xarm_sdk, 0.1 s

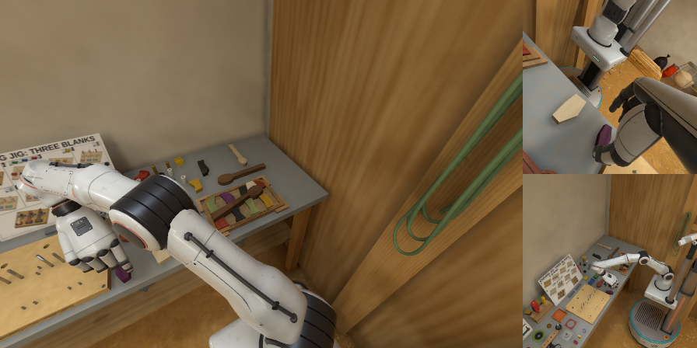R 487 349 68, 0 -2 -100, -96 -29 1, 56, tips 21 13 177, 22 118 178, 9 62 106, -14 57 93, -31 55 84. Base. Camera 15 118 671, 66 -36 -66, -48 -88 0
arm.set_servo_cartesian([486.9, 348.7, 68.4, 179.5, -1.3, -73.3])
arm.set_gripper_position(346)
arm.move_thumb(21.1, 13.5, 176.6)
arm.move_index(21.6, 118.5, 178.1)
arm.move_middle(9.0, 62.0, 105.6)
arm.move_ring(-13.7, 56.8, 93.3)
arm.move_little(-30.6, 55.1, 84.3)
base.move(0.0, 0.0, 0.0)

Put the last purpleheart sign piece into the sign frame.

arm.set_servo_cartesian([480.7, 372.5, 51.2, 179.8, -0.2, -76.4])
arm.set_gripper_position(344)
arm.move_thumb(22.0, 13.8, 176.6)
arm.move_index(21.6, 118.7, 178.1)
arm.move_middle(8.9, 62.0, 105.7)
arm.move_ring(-13.7, 56.9, 92.7)
arm.move_little(-30.3, 55.1, 84.2)
base.move(-0.1, -0.1, 0.0)
